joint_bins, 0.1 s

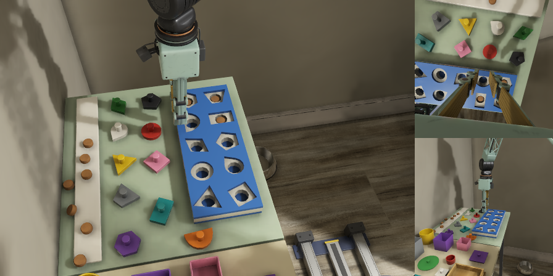R joints 47 43 101 3 34 -49, 582 -570 867, 4 0 -100, -1 -100 0, 34. Torso joints 92. Camera 639 133 1644, -11 -61 -79, -98 19 0

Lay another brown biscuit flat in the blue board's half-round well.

124 132 120 127 133 133 49 128
